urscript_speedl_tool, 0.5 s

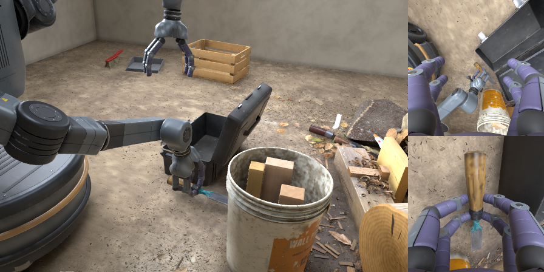R -12 750 1011, 19 95 26, 43 -31 85, 25, tips 22 -22 175, 22 22 175, -22 19 175, -22 -20 175. L -111 392 1212, -7 99 -8, 94 9 34, 131, tips 22 75 176, 22 -75 176, -22 -75 176, -22 75 176. Camera 814, 2 47 88, 100 -4 0

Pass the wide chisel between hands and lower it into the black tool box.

speedl(in_tool([0.048, 0.025, -0.199, -0.55, 0.15, -0.08]), a=5) # right
rq_move(238) # right
set_thumb([0.000, 0.000, 0.000]) # right
set_index([0.000, 0.000, 0.000]) # right
set_middle([0.000, 0.000, 0.000]) # right
set_ring([0.000, 0.000, 0.000]) # right
speedl(in_tool([-0.041, -0.051, 0.017, 0.48, -0.34, -0.35]), a=5) # left
rq_move(89) # left
set_thumb([0.000, -0.022, 0.000]) # left
set_index([0.000, 0.036, 0.000]) # left
set_middle([0.000, 0.036, 0.000]) # left
set_ring([0.000, -0.036, 0.000]) # left
